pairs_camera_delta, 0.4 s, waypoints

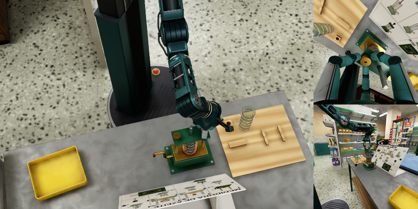R 173 89 1593, 3 48 88, -93 33 -15, 29, tips 0 -23 152, 20 11 152, -20 11 151. Base. Camera 1668, -4 -48 -88

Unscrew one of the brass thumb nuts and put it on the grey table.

position x=+0 y=-1 z=+0 rotation rx=+1.6 ry=+22.3 rz=+40.0 grip=-1 thumb thumb_x=+0 thumb_y=+2 thumb_z=+1 index index_x=-2 index_y=-1 index_z=+1 middle middle_x=+1 middle_y=-1 middle_z=+1
